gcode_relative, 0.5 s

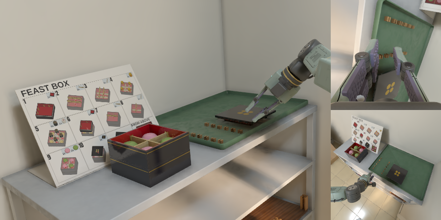R 705 113 109, 68 20 -70, 67 20 71, 24. Base. Camera 83 1056 458, 71 -65 -28, -69 -72 -10

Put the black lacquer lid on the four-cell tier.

G91 G1 X23.8 Y-112.4 Z-20.1 A3.9 B-14.3 C-10.2 S23.6
